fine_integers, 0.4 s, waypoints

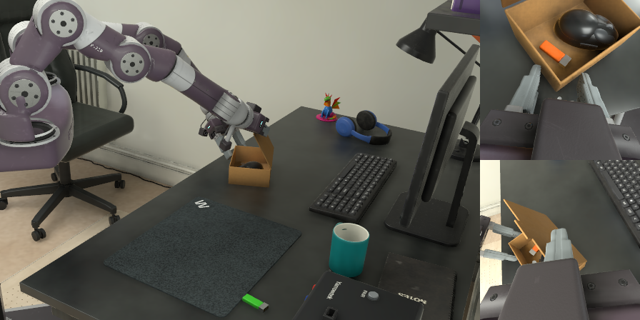R 663 -13 164, 68 50 -54, 59 -81 0, 0. L 631 134 35, 31 -70 -65, -92 -39 -1, 54. Camera 167 -1337 718, 28 86 -42, 96 -28 5
66326,-1283,16433,-23978,-7884,-13132,0,63121,13392,3456,20807,-13840,9771,5396

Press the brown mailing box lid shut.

61009,879,11529,-23949,-7934,-13047,0,63215,13203,3405,20820,-13827,9778,5395
